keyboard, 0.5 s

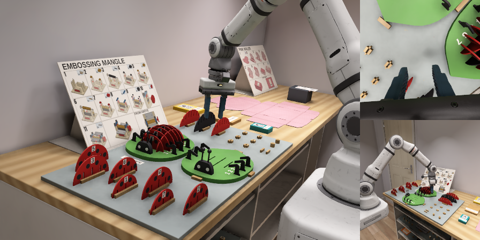R 146 339 1252, 0 100 -1, -97 -1 -23, 39. Base. Camera 459, 3 28 96, 100 -10 0

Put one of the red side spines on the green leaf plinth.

> d29 f5 w91 i1 e30
